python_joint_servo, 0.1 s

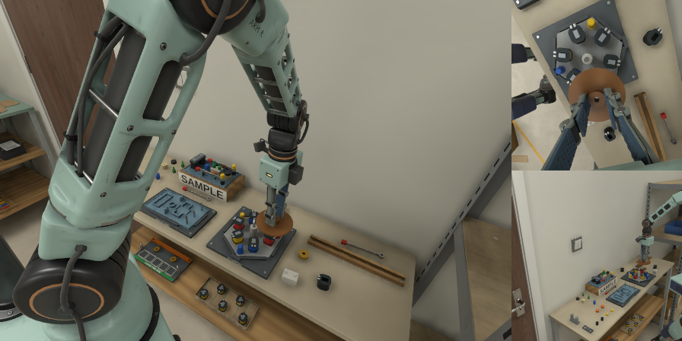R joints 25 23 39 119 -21 45 -77, 438 57 981, 1 -1 -100, 97 24 1, 27. Torso joints 388. Base. Camera 58 -297 1467, 54 63 -56, 78 -62 6
arm.servo_j([0.440, 0.396, 0.684, 2.069, -0.366, 0.785, -1.349])
arm.gripper.move(0.027)
torso.move(0.388)
base.move(0.000, 0.000, 0.000)

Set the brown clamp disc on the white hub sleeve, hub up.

arm.servo_j([0.360, 0.412, 0.723, 2.083, -0.390, 0.780, -1.316])
arm.gripper.move(0.019)
